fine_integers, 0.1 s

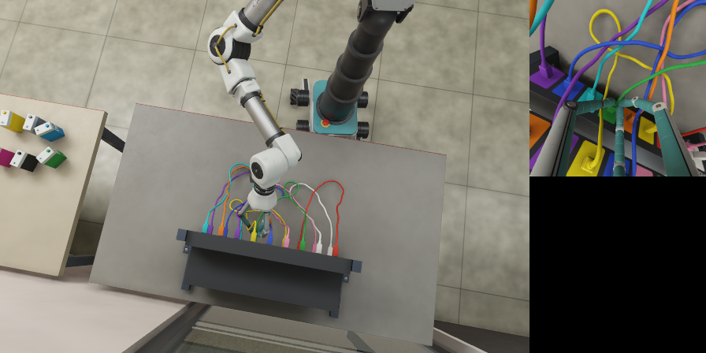R 667 -361 82, 57 -10 -82, 14 99 -2, 4, tips 0 -12 199, 6 4 198, -3 7 198. Base. Camera 713 -331 1218, -20 -1 -98, -3 100 0
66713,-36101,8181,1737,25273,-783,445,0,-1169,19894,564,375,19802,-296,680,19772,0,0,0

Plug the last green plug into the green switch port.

67157,-36060,8328,1635,25099,-707,0,0,172,19439,-36,-25,19601,601,-1296,18977,-4,4,2
